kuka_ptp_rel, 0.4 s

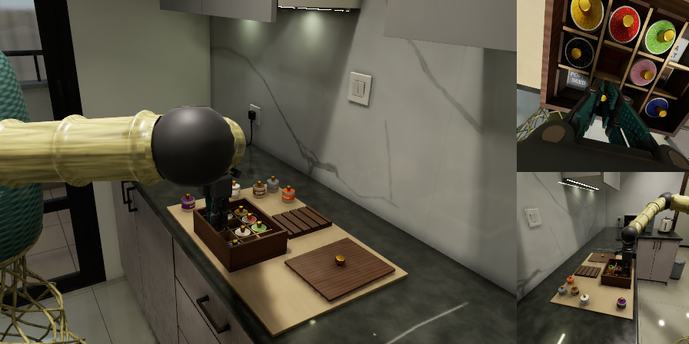R joints 102 33 68 116 92 72 -115, 629 -32 81, 0 -1 -100, 27 -96 1, 10. Torso joints 717. Base. Camera 458 -1013 656, 26 88 -39, 96 -27 3

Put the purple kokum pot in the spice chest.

PTP_REL {A1 0.50, A2 0.13, A3 0.24, A4 0.15, A5 0.55, A6 0.31, A7 -0.12}
GRIP(17.9)
